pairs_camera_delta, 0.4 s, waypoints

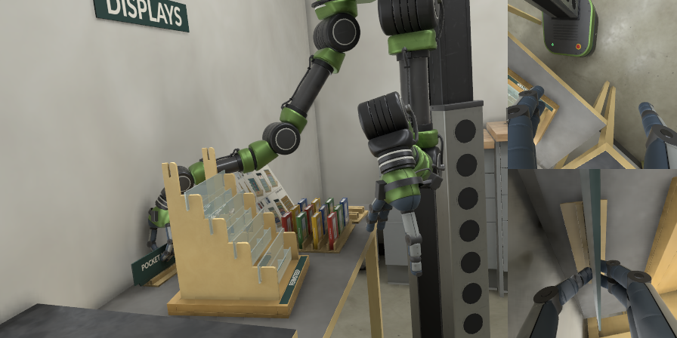R -274 261 1370, 6 97 -22, 91 -15 -39, 0, tips 0 -6 145, 12 9 146, -12 10 146. L 259 138 842, 5 91 41, 23 38 -89, 126, tips 0 75 145, 12 -74 147, -12 -74 147. Base. Camera 504, -11 -98 -16

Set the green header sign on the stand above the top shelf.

R: position x=+30 y=-143 z=-42 rotation rx=-10.7 ry=-10.4 rz=+5.3 grip=+1 thumb thumb_x=+0 thumb_y=+15 thumb_z=-8 index index_x=+0 index_y=-11 index_z=-5 middle middle_x=+0 middle_y=-12 middle_z=-5 | L: position x=+0 y=+0 z=+0
